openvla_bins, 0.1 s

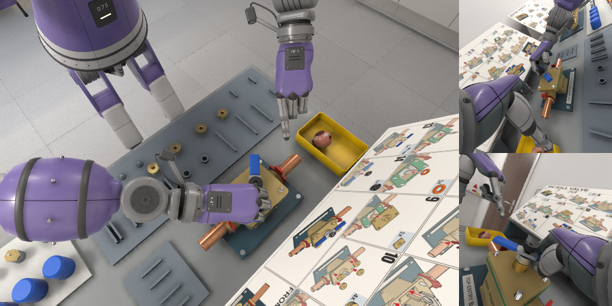R 59 98 529, 53 29 80, 85 -13 -51, 0, tips 16 46 121, 24 51 124, 5 40 118, -11 44 55. L 117 -83 565, 15 59 79, 10 -80 59, 72, tips 15 13 123, 15 -106 124, 6 -44 75, -10 -40 66. Base. Camera 605, -2 -48 -88

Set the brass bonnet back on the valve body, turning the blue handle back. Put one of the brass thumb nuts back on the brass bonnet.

126 128 128 129 134 142 0 128 128 128 128 128 128 128 128 128 128 128 128 128 128 128 128 128 128 192 128 128 128 128 128 128 128 128 128 128 128 128 128 128 128
